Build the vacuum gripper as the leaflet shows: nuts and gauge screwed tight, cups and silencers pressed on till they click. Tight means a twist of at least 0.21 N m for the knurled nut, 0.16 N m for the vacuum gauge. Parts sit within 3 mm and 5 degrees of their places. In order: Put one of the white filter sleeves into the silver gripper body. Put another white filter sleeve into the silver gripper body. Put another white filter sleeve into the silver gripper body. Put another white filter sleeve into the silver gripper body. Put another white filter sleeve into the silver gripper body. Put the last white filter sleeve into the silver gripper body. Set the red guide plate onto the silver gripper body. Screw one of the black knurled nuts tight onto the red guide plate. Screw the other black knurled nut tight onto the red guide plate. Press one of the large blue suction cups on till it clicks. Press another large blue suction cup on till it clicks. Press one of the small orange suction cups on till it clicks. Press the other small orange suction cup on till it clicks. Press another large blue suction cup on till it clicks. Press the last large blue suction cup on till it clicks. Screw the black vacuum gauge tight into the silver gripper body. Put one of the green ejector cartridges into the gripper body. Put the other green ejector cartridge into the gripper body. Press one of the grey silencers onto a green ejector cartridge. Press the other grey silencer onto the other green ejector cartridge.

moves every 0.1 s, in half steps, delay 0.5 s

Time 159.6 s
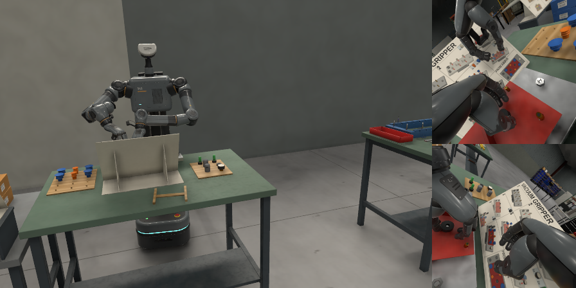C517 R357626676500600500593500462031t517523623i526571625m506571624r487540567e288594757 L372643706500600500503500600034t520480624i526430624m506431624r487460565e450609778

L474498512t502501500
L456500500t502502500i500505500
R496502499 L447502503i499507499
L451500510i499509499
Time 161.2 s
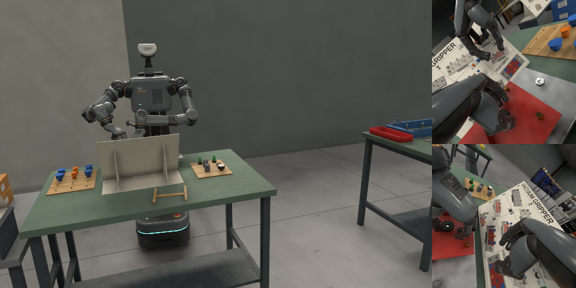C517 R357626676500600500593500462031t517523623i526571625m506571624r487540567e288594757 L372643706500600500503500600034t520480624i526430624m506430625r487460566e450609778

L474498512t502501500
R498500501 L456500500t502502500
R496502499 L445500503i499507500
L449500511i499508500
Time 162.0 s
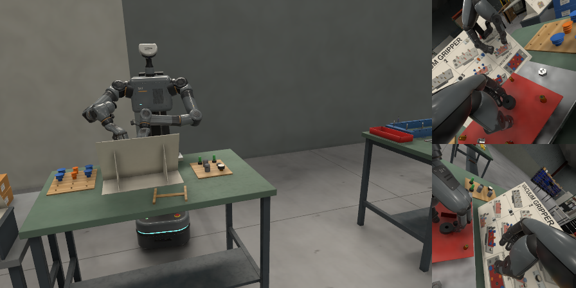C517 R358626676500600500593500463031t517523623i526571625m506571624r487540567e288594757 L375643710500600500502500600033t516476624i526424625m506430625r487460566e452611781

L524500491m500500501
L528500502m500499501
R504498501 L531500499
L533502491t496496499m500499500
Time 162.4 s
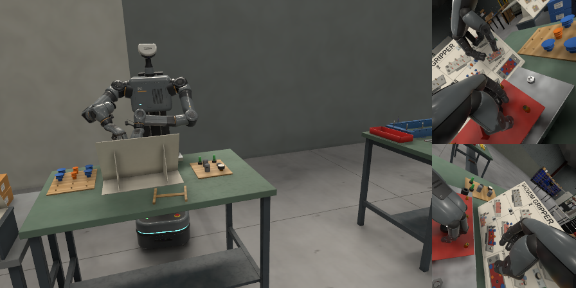C517 R357626676500600500593500463031t517523623i526571625m506571624r487540567e288594757 L368644708501600500503500600029t516476624i525432624m506429624r487460566e446609777

L533502491t496494499
L528502519t496491499
L518500547t498491499
L495500539t500497500
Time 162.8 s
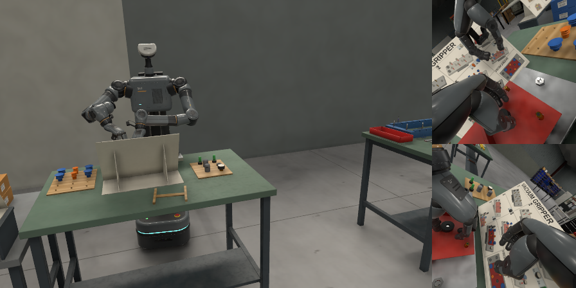C517 R357626676500600500593500462031t517523623i526571625m506571624r487540567e288594757 L372643706500600500503500600034t520480624i526430625m506431625r487460566e450609778

R499498502 L474498512t502501500
L456500500i500505499e472496481
R494500500 L445502503i499507499e467496480
L451500510i499509499
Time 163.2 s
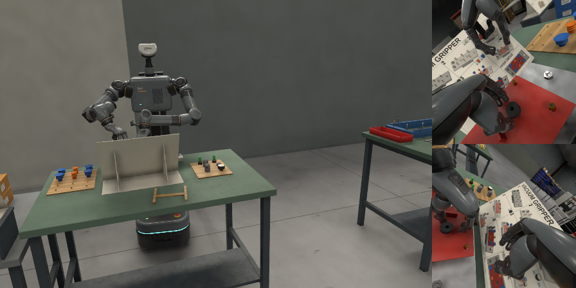C517 R358626676500600500593500463031t517523623i526571625m506571624r487540567e288594757 L378644706500600500503500600032t516477623i526430625m506430625r487460566e454610781

L460498512t500501500i499506499m500503499
L484500482i500501500m500508498
L507500452i500498500m500508498
R504500499 L521500463
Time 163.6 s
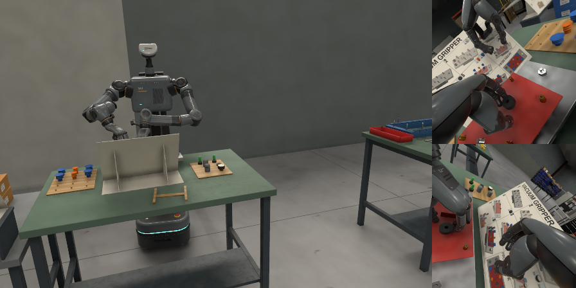C517 R358626676500600500593500463031t517523623i526571625m506571624r487540567e288594757 L373644710500600500502500600033t517476623i526425625m506429625r487460566e450610780

L523500491m500499500
L518500503
L513500502t497497500
Lt496496500
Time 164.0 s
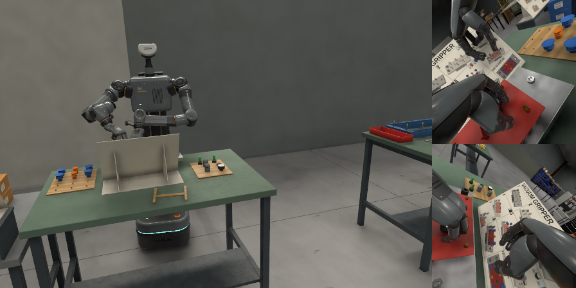C517 R357626676500600500593500463031t517523623i526571625m506571624r487540567e288594757 L367644709501600500503500600030t517476623i525433624m506428625r487460566e447610778

hold
R502502499 L505502496t495495499
L510502497
R500500500 L518502497t495493498
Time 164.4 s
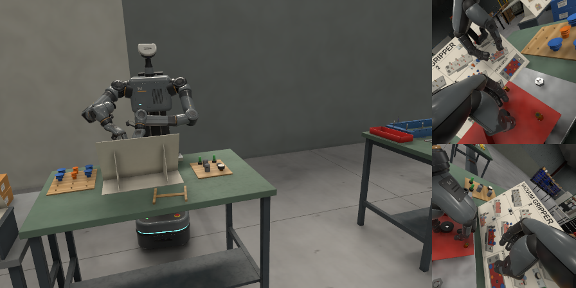C517 R357626676500600500593500462031t517523623i526571625m506571624r487540567e288594757 L371644705500600500503500600033t520479624i526430624m506430624r487460566e448609778

L525502493
L530502487t496491498
R501502498 L529502498t498489498
L524500533t500489498e533504520
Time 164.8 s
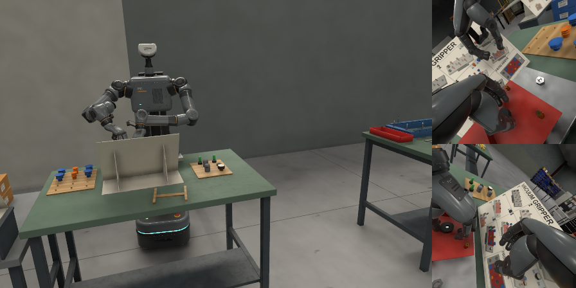C517 R357626676500600500593500463031t517523623i526571625m506571624r487540567e288594757 L371644705500600500503500600034t519480624i526430624m506430624r487460566e448609778

L509500547t502493499
L487500529t503502501
R499498502 L467500508t503505502
L451502502i499506499
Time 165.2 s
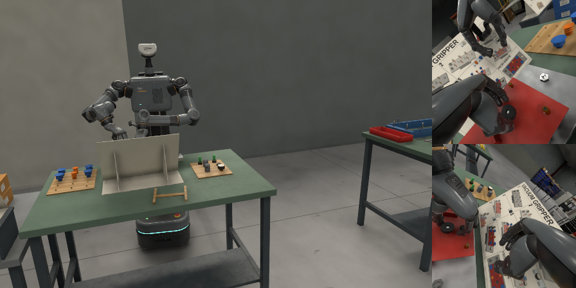C517 R357626676500600500593500463031t517523623i526571625m506571624r487540567e288594757 L375644705500600500503500600035t514481624i526430624m506430624r487460566e451609779

L448502507i499508499
L456500513i499508499m500501500
L469500501t500501500i500503500m500505499
L494500466i500499501m500508499
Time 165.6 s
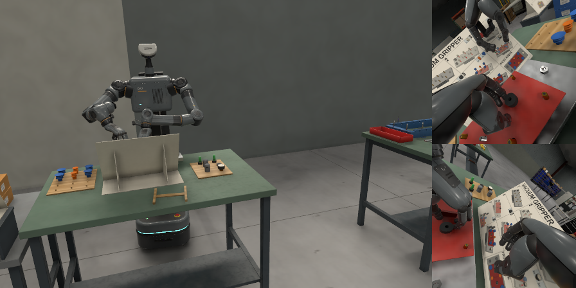C517 R358626676500600500593500463031t517523623i526571625m506571624r487540567e288594757 L378644710500600500502500600028t515471622i526425625m506430624r487460566e455610782

R502498501 L516498454m500507499
L524500474i500498500m500502500
L524500497m500499500
L528500504e527498507
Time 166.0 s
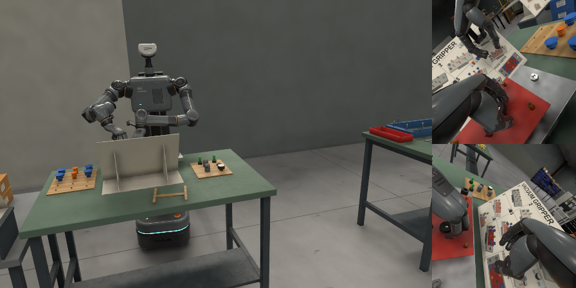C517 R357626676500600500593500463031t517523623i526571625m506571624r487540567e288594757 L369644711500600500502500600033t517476624i526431624m506423626r487460566e448611779

R504500501 L533502499t496496499
L532502489
R503502497 L531502499t496493498
L526502532t497490498
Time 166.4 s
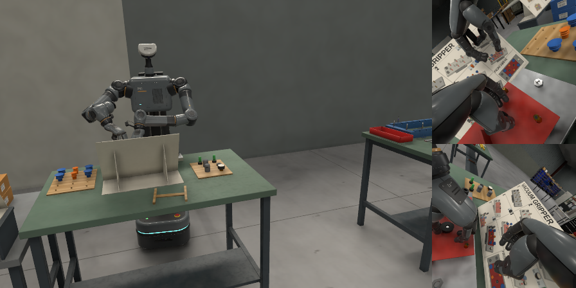C517 R357626676500600500593500462031t517523623i526571625m506571624r487540567e288594757 L369644705500600500503500600032t519479624i526430625m506432624r487460566e447609777

R498500499 L509500547t499493499
L487498527t501500500
L466500506t502502501
L452500501i499507499
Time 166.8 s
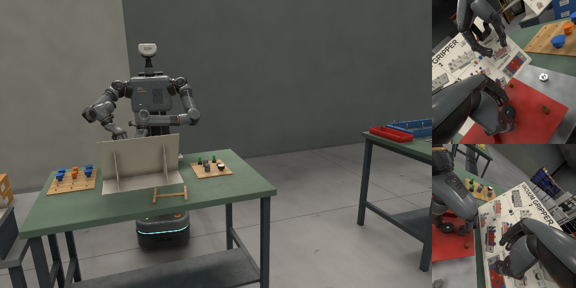C517 R358626676500600500593500463031t517523623i526571625m506571624r487540567e288594757 L376644705500600500503500600036t517482624i526430625m506430625r487460566e453609780

R494500502 L448500507i499508499
L454500513i499508499
R499498502 L467500501m500505499
L492500467i500499500m500508498e489484482
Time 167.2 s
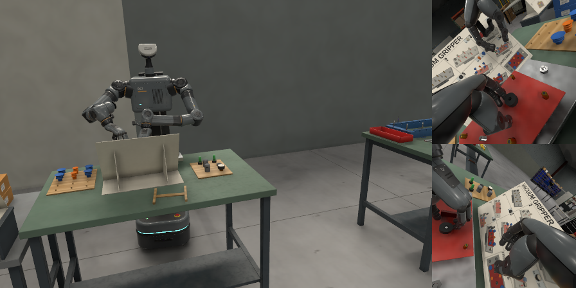C517 R358626676500600500593500463031t517523623i526571625m506571624r487540567e288594757 L377644710500600500502500600031t516474623i526424625m506430625r487460566e453611782

R502500501 L517500451m500507498
R504502499 L526500474m500502500
L525500499m500499500
L528502502t497498500m500498501
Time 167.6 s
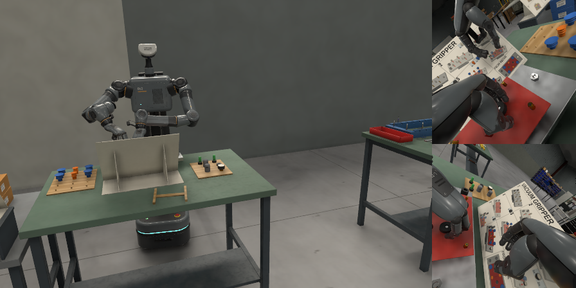C517 R357626676500600500593500463031t517523623i526571625m506571624r487540567e288594757 L369644711500600500502500600033t517476624i526431624m506423626r487460566e448611780

R502498501 L532502497
R504500499 L534502488t495496499
L531502499t495493498
L526502532t496490498
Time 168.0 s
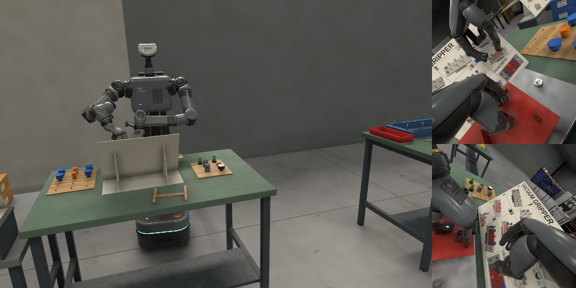C517 R357626676500600500593500462031t517523623i526571625m506571624r487540567e288594757 L370644705500600500503500600031t520478624i526430624m506432624r487460566e448609778

L511500547t499492499
R497498503 L487500527t501499500
L466500506t502502501
R498500501 L452500501e469496480
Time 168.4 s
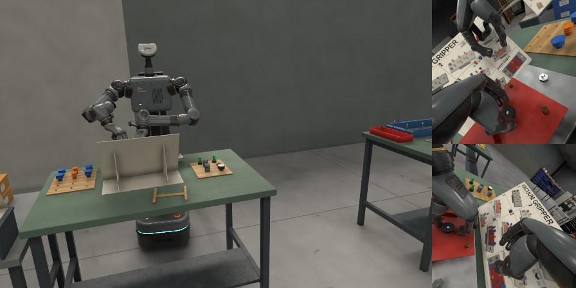C517 R357626677500600500593500462031t517523623i526571625m506571624r487540567e288594757 L375644705500600500503500600037t518483625i526430624m506430625r487460566e451609779

R496500499 L448500507i499507500
L454500513i499508499
L467500501i500503500m500505499
L493500469i500499500m500508498
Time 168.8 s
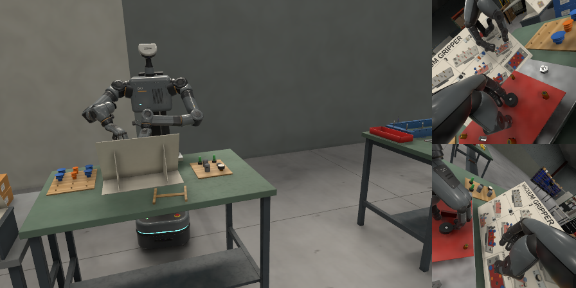C517 R358626676500600500593500463031t517523623i526571625m506571624r487540567e288594757 L378644710500600500502500600030t515474623i526426625m506430625r487460566e454611783

R502498501 L516500454m500506498
L524500474m500501499
L524500497m500499500
L530500502
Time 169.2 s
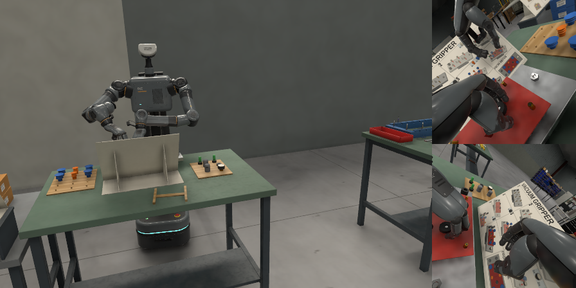C517 R357626676500600500593500463031t517523623i526571625m506571624r487540567e288594757 L369644710500600500502500600033t516476624i526431625m506424626r487460566e448611779

R504500501 L532500497t497496499
L532502489t496494499
L529502500t496492499
L526502532t497489498e535504521
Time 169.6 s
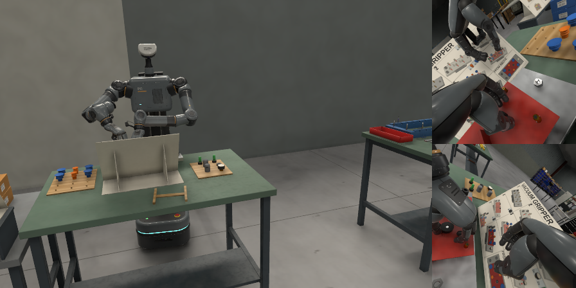C517 R357626676500600500593500462031t517523623i526571625m506571624r487540567e288594757 L370644705500600500503500600032t519479624i526430625m506431624r487460566e448610778

R498500499 L509500547t499492499
L487500527t501499500
L466500506t501502500
L452500501t501503501i499506499
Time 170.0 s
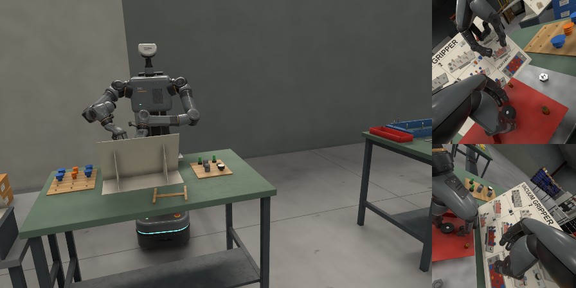C517 R358626676500600500593500463031t517523623i526571625m506571624r487540567e288594757 L376644705500600500503500600036t517482624i526430625m506430624r487460566e452610780

R494500502 L448500507
L454500513i499508498
L461500503501504502500t501501500i499506499m500503500
L487500468i500501500m500508499
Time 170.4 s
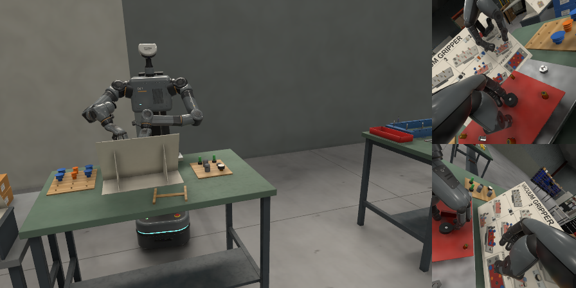C517 R358626676500600500593500463031t517523623i526571625m506571624r487540567e288594757 L377645710500600500502500600030t516474623i526425625m506430624r487460566e453611782

R498500501 L511500453i500498501m500507499
R503502497 L526500474m500502500
L527500499
R504498501 L530502504i500499500m500499500e527498507
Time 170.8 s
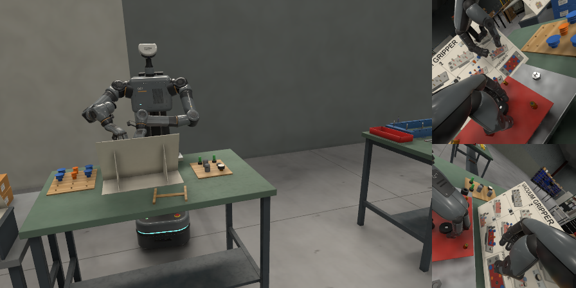C517 R358626676500600500593500463031t517523623i526571625m506571624r487540567e288594757 L369645711500600500502500600033t516476624i525432624m506423626r487460566e447611779

R505498503 L533500499t496497500
L535500490t494496499
L535502498t492494499
L536504531t492492498
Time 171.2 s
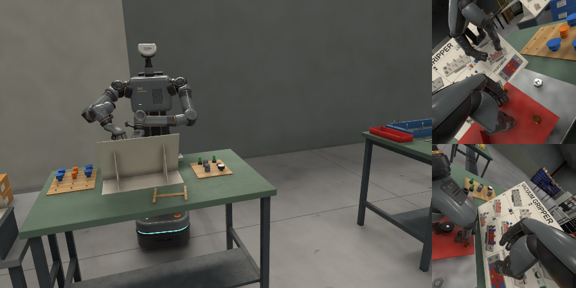C517 R357626676500600500593500462031t517523623i526571625m506571624r487540567e288594757 L369644705500600500503500600031t519479624i526431625m506431625r487460566e447610778

L517502539t493490498
L478500510500500500500t498497499
R494500502 L459500487t499500500
L468500489t502502501
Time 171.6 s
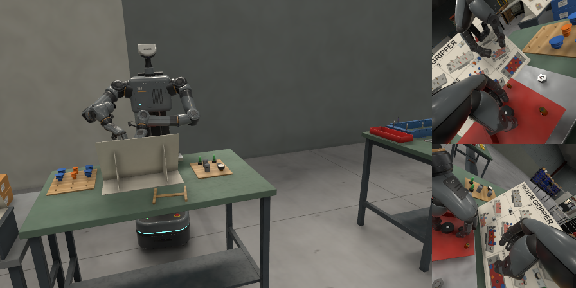C517 R357626677500600500593500462031t517523623i526571625m506571624r487540567e288594757 L373644705499600500503500600036t523482625i526430625m506430625r487460566e451609779

R493500498 L486500496t503503501i500502500
R500498500 Li500501500
Lt503501500
hold
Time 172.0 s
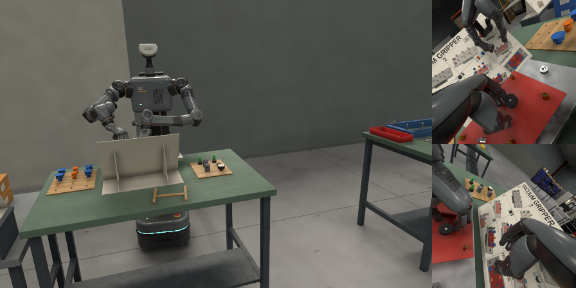C517 R359626676500600500593500463031t517523623i526571625m506571624r487540567e288594757 L376645709500600500502500600028t514473623i526428625m506430625r487460566e451611781

R500500500 L500500500t501498500i500503500m500502500
Lt500495500i499505500m500505500
Li499505500m500505500
Lt499500500i499506500m500505500
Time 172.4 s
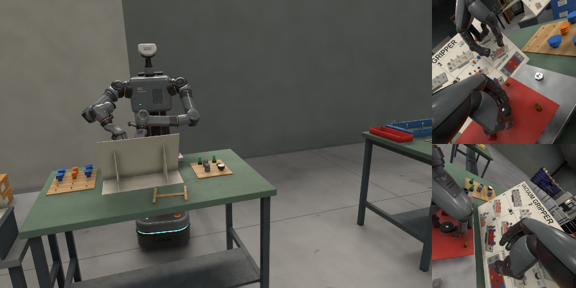C517 R357626676500600500593500463031t517523623i526571625m506571624r487540567e288594757 L372645708500600500503500600030t516476624i526430625m506430625r487460566e450611780

L502502499t500497499i500502499m500502499
Lt500486497i499507498m500506498r500500498
Lt502475492i499510496m500510495r500500497
Lt502472491i499513496m500512495
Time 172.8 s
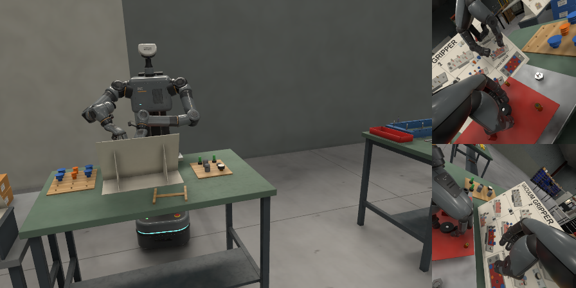C517 R357626676500600500593500463031t517523623i526571625m506571624r487540567e288594757 L372645708500600500503500600027t517476624i525433625m506432625r487460566e450611780

L502500499500502500500r500500497
L502500499500516500500t502474491i499514496m500513495r500500497
L501500498500530500500
L502500499500538500500r500500497e532480497
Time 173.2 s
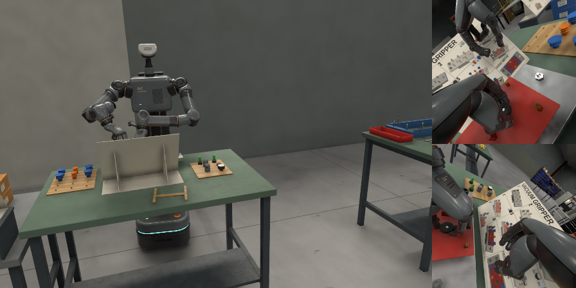C517 R357626676500600500593500463031t517523623i526571625m506571624r487540567e288594757 L372645708500600500503500600023t517475624i525436625m506435625r487460566e450611780

L502500499500542500500
L500500500500542500500
L498500501500542500500t498473490i499515495m500510496r500499498
L498500501500542500500
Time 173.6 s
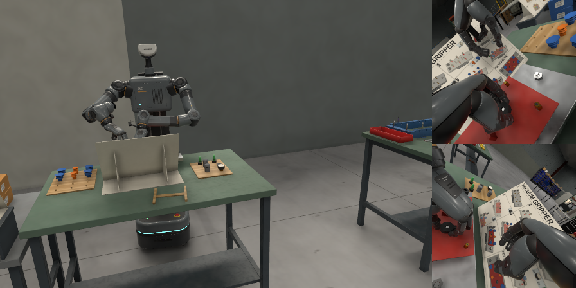C517 R357626676500600500593500463031t517523623i526571625m506571624r487540567e288594757 L372645708500600500507500600021t518472623i525436625m506436624r487460562e451610780

L498500501500540500500t495474490m500508496r500499498
L498500501500530500500
L496500501500520500500
L496500501500516500500t494475491r500499499
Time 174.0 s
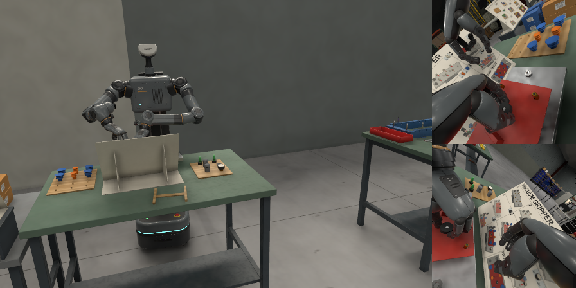C517 R357626676500600500593500463031t517523623i526571625m506571624r487540567e288594757 L373645708500600500539500592020t522473623i525435625m506438624r487460559e459605780

L496500501500516500500
L496500501500516500500
L496500501500516500500t493475491m500507497
L496500501502516499500
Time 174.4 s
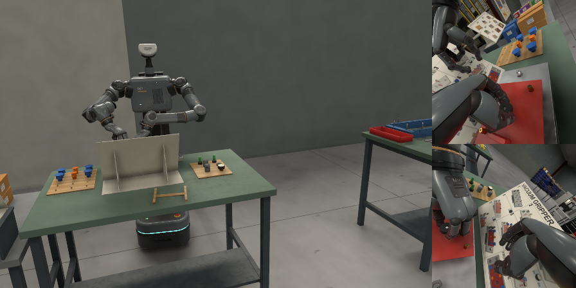C517 R358626676500600500593500463031t517523623i526571625m506571624r487540567e288594757 L373645708500600500560500580019t522472623i525435625m506438624r487458557e462602779

L496500501502516499500t492476491
L498500501500500500500
hold
hold
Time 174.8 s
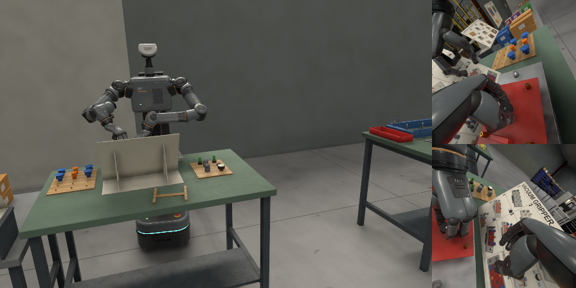C517 R358626676500600500593500463031t517523623i526571625m506571624r487540567e288594757 L373645708500600500567500575019t522472623i525435625m506439624r486457556e463601778

hold
Lt493476492
Lt496479493i499514495m500506497
Lt497490498i500506499m500503499
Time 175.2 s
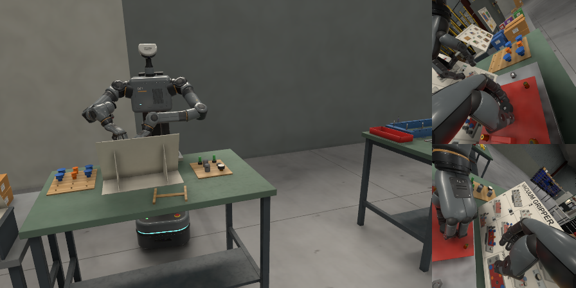C517 R357626676500600500593500463031t517523623i526571625m506571624r487540567e288594757 L373645708500600500570500571019t520472623i525435625m506438624r486457556e463600778

L498498501t501500500i500499500m500499500
L498496501t500501500i500499500
Lt500501500i500499500m500498500
L496496501t499502500i500498500m500497500
L498494501t499503500i500496500m500495500
L501480502t498509500i501491500m500488500r500501504
L504462501t497510499m500488500r500503506
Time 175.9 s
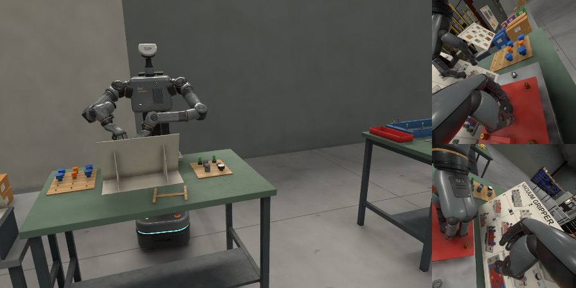C517 R357626676500600500593500463031t517523623i526571625m506571624r487540567e288594757 L373645708500600500570500571022t521474624i525433625m506438624r486457556e463600778

L529458498500498500500t497506499m500492500r500503507
L561468495500496500500t498501500i500498499r500501506
R502500501 L591482492500494500500r500500504
L605494490500494500500r500499503
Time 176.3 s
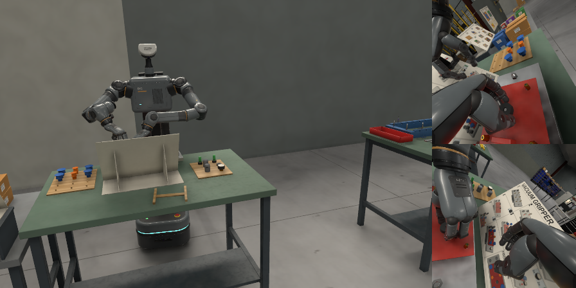C517 R357626676500600500593500463031t517523623i526571625m506571624r487540567e288594757 L373644708500600500570500571029t520477624i526430625m506434624r486457556e463600778

L608500492502494499500
L607504490502494499500
R498500499 L605504490500496500500
L607506490500496500500
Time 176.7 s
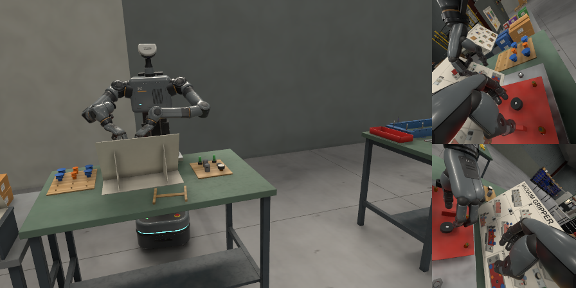C517 R357626676500600500593500463031t517523623i526571625m506571624r487540567e288594757 L385636707500600500569500573044t517484623i526424625m506424624r487460565e472596781

L608510492499494498500e541470540
L608512492500494500500
L605514490500494500500
L604520491502494499500
